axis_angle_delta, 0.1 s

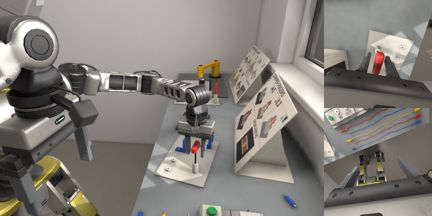R 320 -160 328, 0 0 -100, 0 -100 0, 110. L 464 262 100, 0 0 -100, -99 11 0, 40. Base. Camera 564 -375 577, -29 85 -43, 95 30 -4

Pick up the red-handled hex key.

right position: 0.0 0.0 0.0
left position: 0.0 0.0 0.0; rotation: 0.00 0.00 1.00 0.5; gripper: 0.0
base: 0.0 0.0 0.0
